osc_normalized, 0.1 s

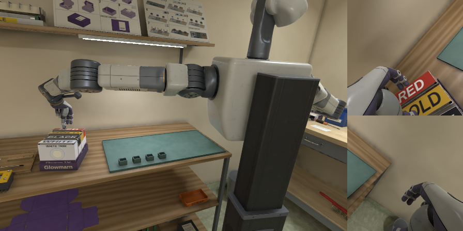R 516 -259 227, 9 2 -100, 96 26 9, 55, tips 15 11 124, 23 82 125, 6 82 126, -10 40 66, -21 39 60. L 415 750 177, -2 2 -100, -100 3 2, 52, tips 15 -13 125, 24 -80 126, 6 -80 125, -10 -40 64, -22 -40 56. Camera -603 414 564, 93 -19 -31, -18 -98 7

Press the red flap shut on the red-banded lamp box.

[0.001, 0.000, 0.000, 0.000, 0.000, 0.000, -0.15, 0.000, 0.000, 0.000, 0.000, 0.000, 0.000, 0.000, 0.000, 0.000, 0.000, 0.000, 0.000, 0.000, 0.000, 0.000, -0.002, 0.002, -0.004, -0.010, 0.006, 0.002, -0.09, 0.000, 0.000, 0.000, 0.000, 0.000, 0.000, 0.000, 0.000, 0.000, 0.000, 0.000, 0.006, 0.002, 0.001, 0.008]
